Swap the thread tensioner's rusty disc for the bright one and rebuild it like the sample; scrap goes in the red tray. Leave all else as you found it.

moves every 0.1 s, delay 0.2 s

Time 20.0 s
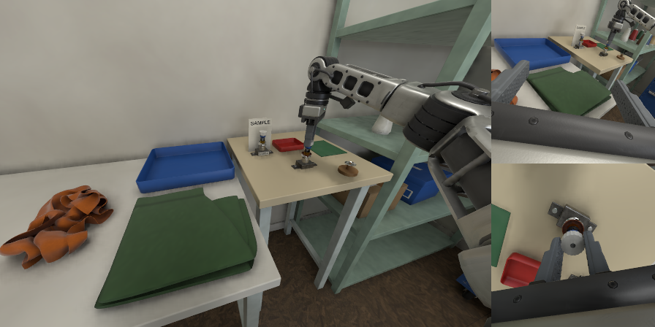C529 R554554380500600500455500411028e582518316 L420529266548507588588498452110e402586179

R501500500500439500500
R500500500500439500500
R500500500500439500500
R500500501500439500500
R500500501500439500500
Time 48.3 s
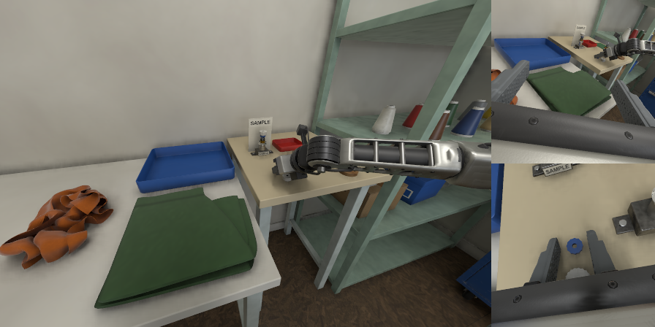C529 R530573370478564574596500528036e607532300 L420529266548507588588498452110e402586179

R511453506500503500500
R521456511500506500500
R531464515500509500500
R541477520500512500500e505495493
R544491521500513500500
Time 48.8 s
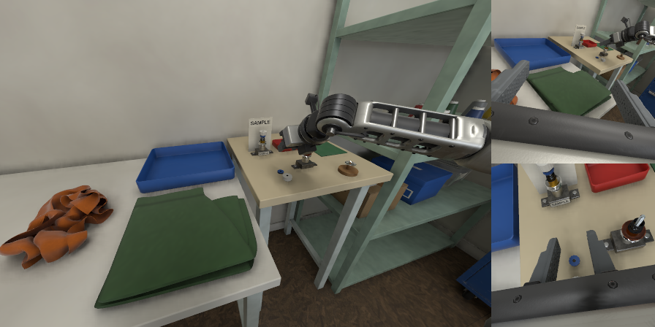C529 R535552372482564574597500523036e608528299 L420529266548507588588498452110e402586179

R536511516500510500500
R522526510500506499500
R510530505501503499500
R503526501
R500515500
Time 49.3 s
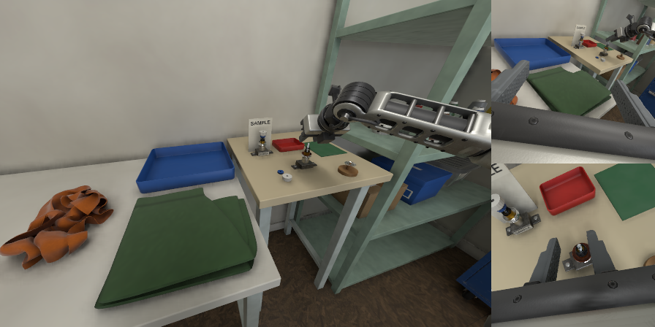C529 R553551381496565576600500506036e611529295 L420529266548507588588498452110e402586179

R499505500
hold
hold
R500500500500500500464
hold
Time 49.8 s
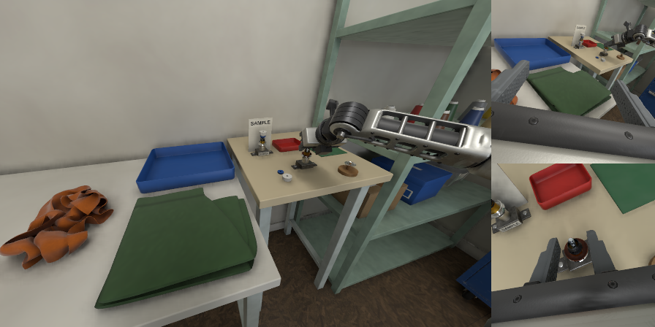C529 R554558381497564577600500505036e612531295 L420529266548507588588498452110e402586179

hold
hold
R500499500
R500491500
R500482500
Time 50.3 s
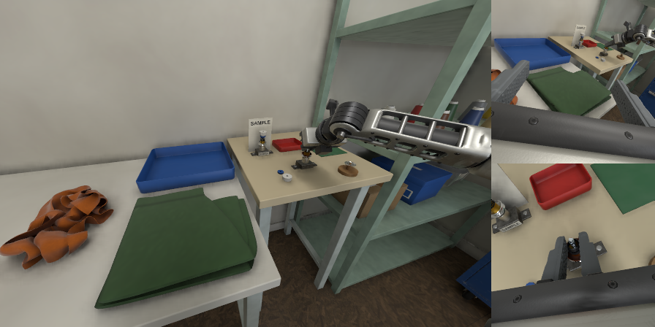C529 R554558381496564577600500505017e612531295 L420529266548507588588498452110e402586179

R500477500
R500478500
R500485500
hold
hold
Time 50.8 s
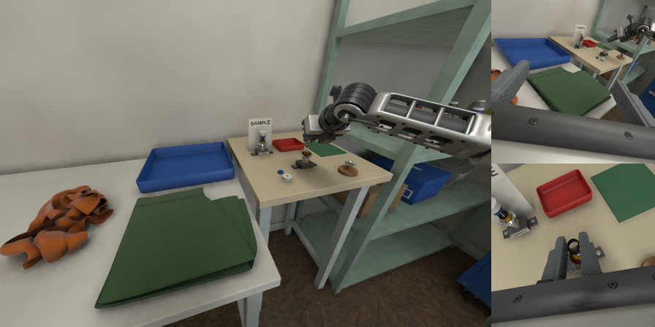C529 R554548381496564577600500505017e611529295 L420529266548507588588498452110e402586179

hold
R482500497500496500500
R464500494500491500500e491492510
R453506492500487500500
R451514491500486500500
R458529492499489500500
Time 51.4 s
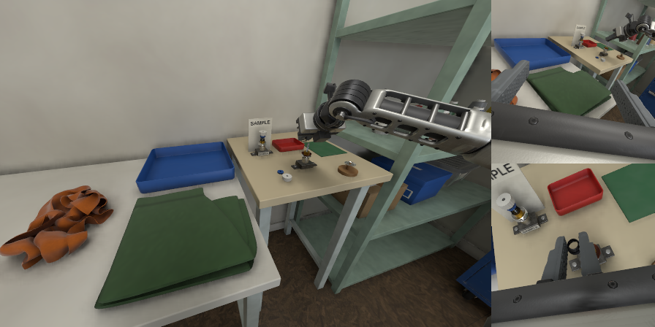C529 R546548380492564576599500511017e609528298 L420529266548507588588498452110e402586179

R470539495500492501500
R484545497500495501500
R494542499e498509503
R499530499e498505502
R500516500500500500519
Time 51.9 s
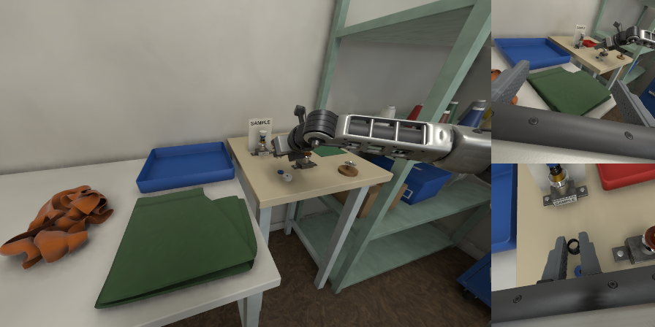C529 R528564377478564574596500528017e604530303 L420529266548507588588498452110e402586179

R501507500
hold
hold
R500501500
hold
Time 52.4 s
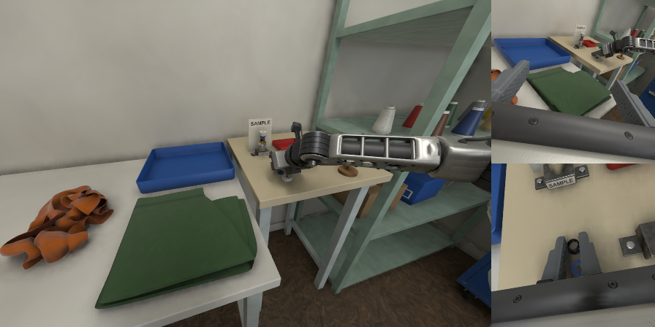C529 R528573377478564574596500529018e604531304 L420530266548507588588498452110e402586179

hold
hold
R500483500
R501466500
R506454501500501500500
R513452503500503500500
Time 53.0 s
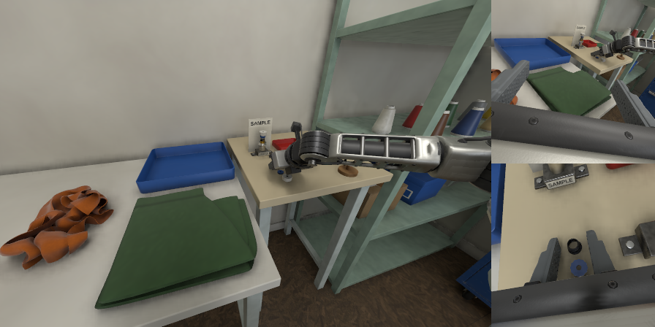C529 R528571377478564573596500528036e604531304 L420530266548507588588498452110e402586179

R526456505500506500500
R538465506500508500500
R547480508501510500500
R548495509501511500500
R535515507500509500500
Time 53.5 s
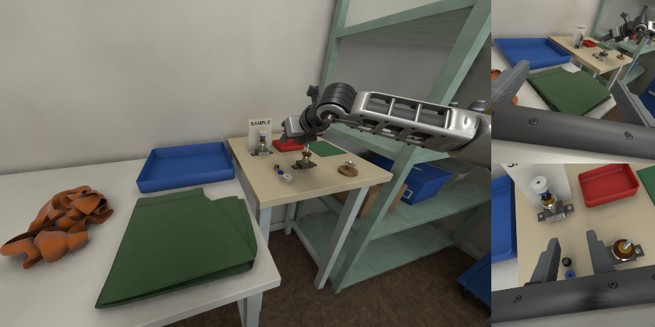C529 R538548378484564575598500521036e607527300 L420530266548507588588498452110e402586179

R520529504
R507533501500502499500
R502528500
R499516500500500500500
hold
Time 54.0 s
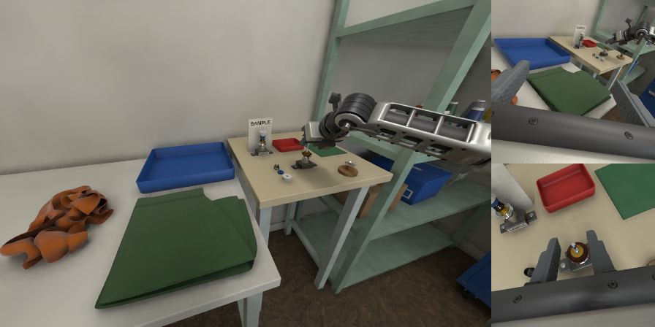C529 R554556381493564577600500509036e612532294 L420529266548507588588498452110e402586179

hold
hold
R500500500500500500464
hold
hold
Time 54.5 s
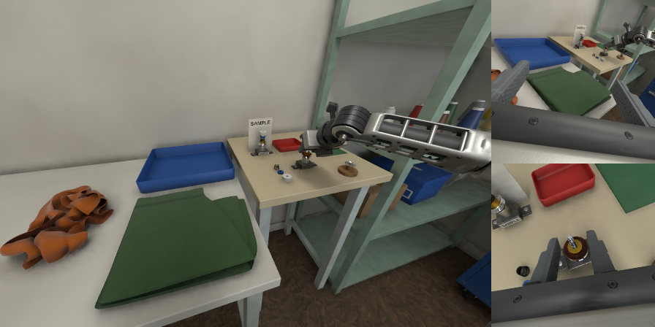C529 R554560381493564577600500509033e613532294 L420530266548507588588498452110e402586179

hold
R500494500
R500483500e499493500
R500473500
R500469500
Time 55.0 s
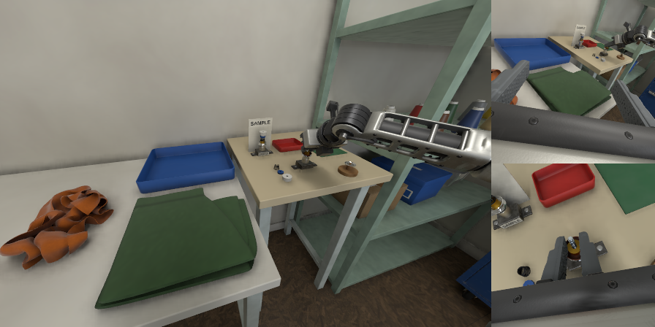C529 R554558381493564577600500509017e613532294 L420530266548507588588498452110e402586179

R500477500
R500488500
hold
hold
hold
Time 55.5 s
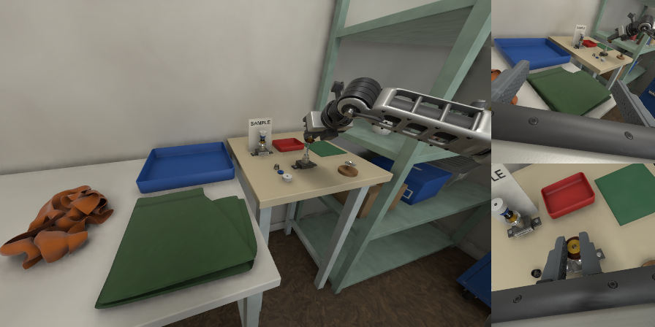C529 R554547381493564577600500509017e612529295 L420529266548507588588498452110e402586179

R482500502500496500500
R463500505500492500500
R450504507500490500500
R447511507501489500500e478492522
R454526506501490500500e481496518
R467538504500493500500
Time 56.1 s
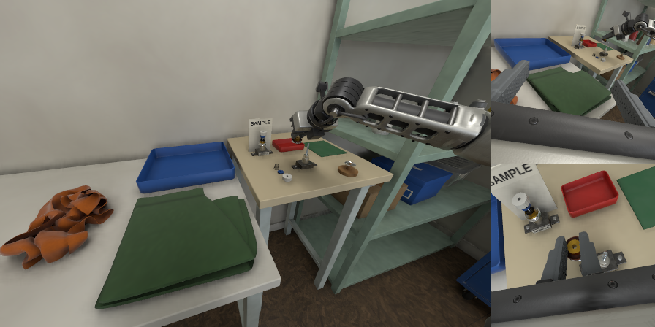C529 R541548383486564576598500518017e606527301 L420529266548507588588498452110e402586179

R482546502500496501500
R492545501500498501500
R498533500
R500518499500500500519
R500507499
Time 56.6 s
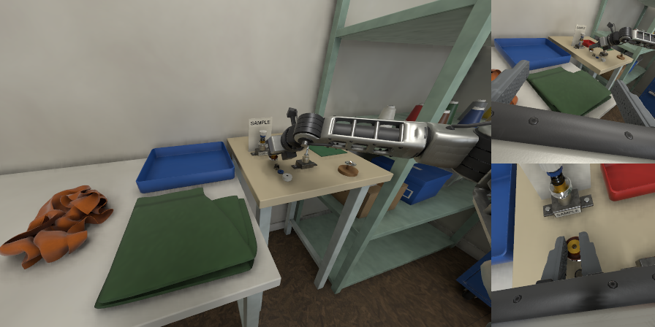C529 R525567385477563574596500529017e600529308 L420529266548507588588498452110e402586179

hold
hold
hold
hold
hold
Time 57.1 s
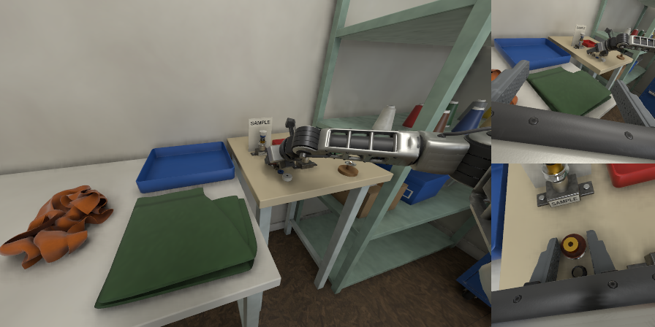C529 R525572385477563574596500529036e599531308 L420529266548507588588498452110e402586179

R500500500500500500506
hold
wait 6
R499498500
R498495500
R497494500500500500460
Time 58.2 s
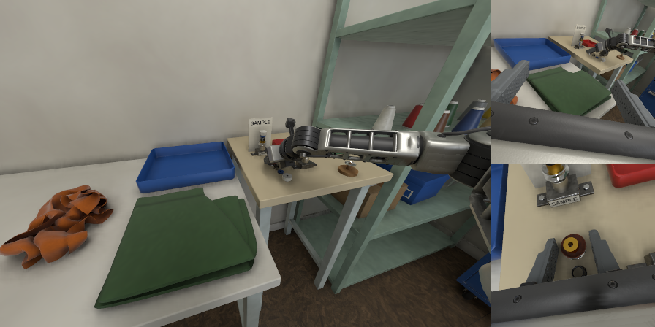C529 R525572385477563574596500529042e599531308 L420529266548507588588498452110e402586179

R498497500500500500460
R499499500500500500463
hold
R500497500
R500492500
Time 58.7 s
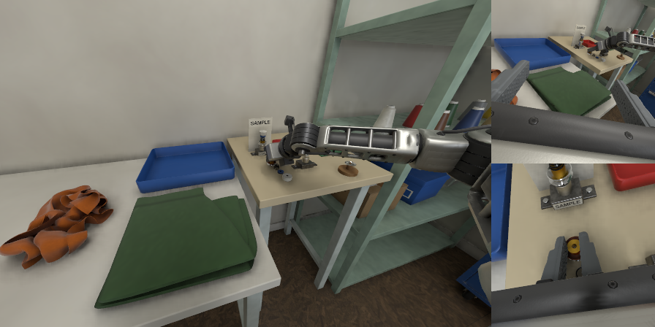C529 R524570385477563574596500529017e599530308 L420529266548507588588498452110e402586179

R500489500
R501489501
R501492500
R500495500
hold
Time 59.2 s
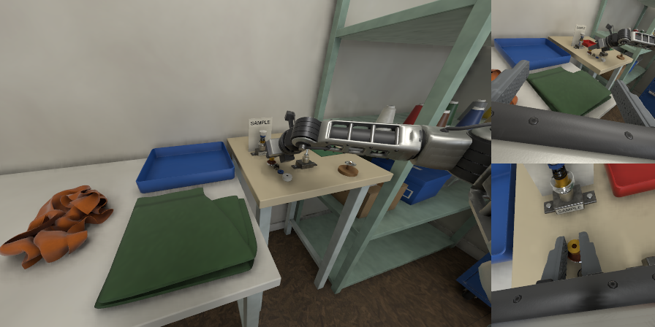C529 R524566385477563574596500529017e599529308 L420529266548507588588498452110e402586179

hold
hold
R486501494500496500500
R472502488500493500500e490495507
R468509486500492500500
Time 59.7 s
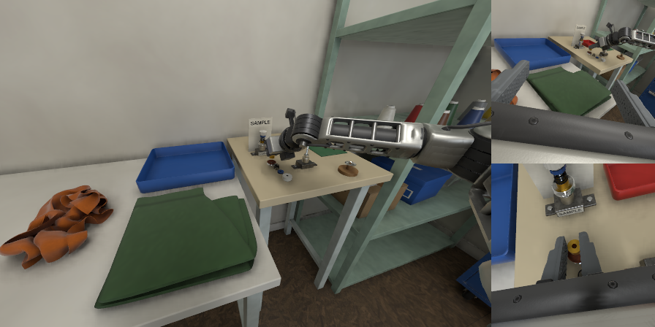C529 R524565385477563574596500529017e599529308 L420529266548507588588498452110e402586179

R474516489500493500500
R485517494
R495511498500499500519
R499505499
hold
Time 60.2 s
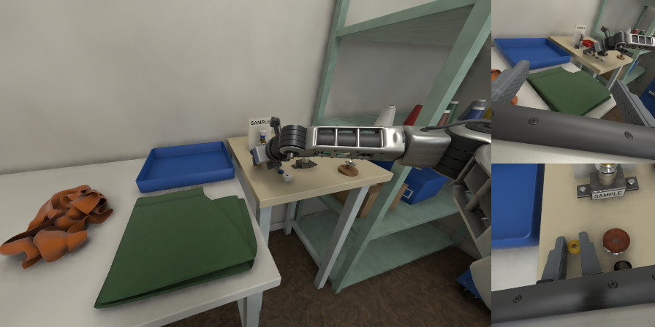C529 R511571380469563571592500539017e594529312 L420529266548507588588498452110e402586179

hold
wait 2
R502489501
R506480503498501499512
R519483508494504498500
R530494513491507497500
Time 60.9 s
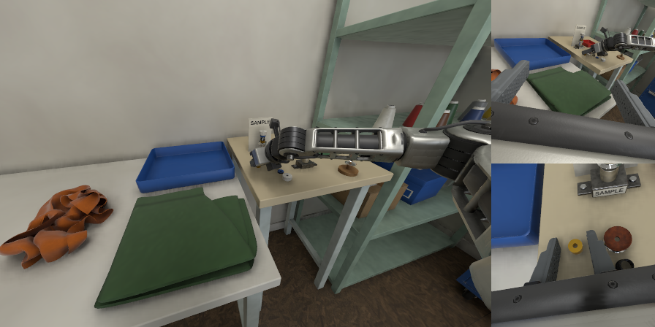C529 R511570380470564571592500540036e594529312 L420529266548507588588498452110e402586179

R530502513491507497500
R522506510493505497500e501497499
R512505505e501497499
hold
R501500500500501500500
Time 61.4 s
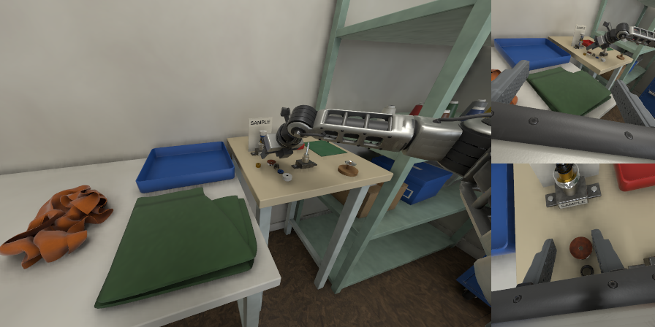C529 R524567385479574564595500531048e596527310 L420529266548507588588498452110e402586179

hold
hold
R498505500
R498511500
R498512500
